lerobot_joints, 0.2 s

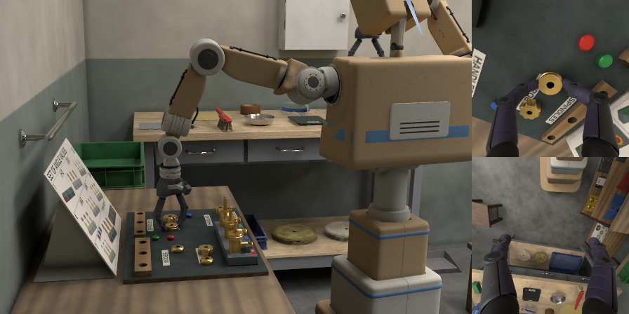R joints 156 -13 -146 64 -62 86 63, 393 -114 452, 0 0 -100, 0 100 0, 126, tips 0 -74 146, 0 74 147. L joints -18 113 -65 95 -5 17 37, 100 661 26, 0 0 -100, -47 88 0, 34, tips 0 26 145, 0 -25 145. Torso joints 516. Base. Camera -1484 967 609, 93 -29 -23, -30 -95 1
{"right_j1.pos": 155.7, "right_j2.pos": -13.0, "right_j3.pos": -146.4, "right_j4.pos": 64.0, "right_j5.pos": -62.5, "right_j6.pos": 85.6, "right_j7.pos": 63.2, "right_grip.pos": 100, "right_thumb_x.pos": 0.0, "right_thumb_y.pos": -74.4, "right_thumb_z.pos": 146.1, "right_index_x.pos": 0.0, "right_index_y.pos": 73.6, "right_index_z.pos": 146.7, "left_j1.pos": -17.6, "left_j2.pos": 113.3, "left_j3.pos": -64.5, "left_j4.pos": 95.2, "left_j5.pos": -5.0, "left_j6.pos": 16.6, "left_j7.pos": 36.6, "left_grip.pos": 27, "left_thumb_x.pos": 0.0, "left_thumb_y.pos": 25.7, "left_thumb_z.pos": 144.9, "left_index_x.pos": 0.0, "left_index_y.pos": -25.3, "left_index_z.pos": 145.3, "t1.pos": 516.0, "forward.pos": 0.0, "left.pos": 0.0, "turn_left.pos": 0.0}

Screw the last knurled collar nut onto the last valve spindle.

{"right_j1.pos": 155.7, "right_j2.pos": -12.9, "right_j3.pos": -146.3, "right_j4.pos": 64.2, "right_j5.pos": -62.5, "right_j6.pos": 85.5, "right_j7.pos": 63.2, "right_grip.pos": 100, "right_thumb_x.pos": 0.0, "right_thumb_y.pos": -74.4, "right_thumb_z.pos": 146.1, "right_index_x.pos": 0.0, "right_index_y.pos": 73.6, "right_index_z.pos": 146.8, "left_j1.pos": -12.6, "left_j2.pos": 118.2, "left_j3.pos": -68.2, "left_j4.pos": 98.9, "left_j5.pos": -5.9, "left_j6.pos": 18.4, "left_j7.pos": 48.5, "left_grip.pos": 15, "left_thumb_x.pos": 0.0, "left_thumb_y.pos": -1.3, "left_thumb_z.pos": 134.1, "left_index_x.pos": 0.0, "left_index_y.pos": 12.6, "left_index_z.pos": 127.5, "t1.pos": 516.0, "forward.pos": 0.1, "left.pos": 0.0, "turn_left.pos": 0.0}
